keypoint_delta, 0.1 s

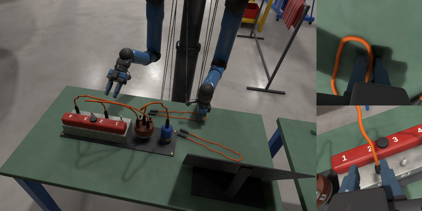R -217 711 809, -32 57 -75, -92 -1 38, 37. L 275 917 841, 0 100 0, -15 0 -99, 16. Base. Camera 930, 2 70 72, 100 -3 0

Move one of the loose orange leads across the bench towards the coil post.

R500500500 L500500500498500489501500509 B500500500
